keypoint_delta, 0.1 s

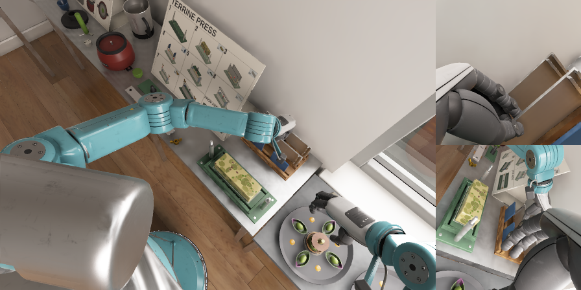R 255 585 91, 0 100 0, -39 0 92, 55, tips 15 12 124, 24 81 125, 6 82 125. L 207 707 373, 6 100 5, -73 8 -67, 0, tips 15 -41 124, 24 -55 125, 7 -55 125. Base. Camera 788, 2 90 44, 100 -2 0

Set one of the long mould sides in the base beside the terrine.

R500500500502500496498500504t500500500i500501500m500500500 L496460496502500501502500501t502486495i499506498m499507497 B500500500
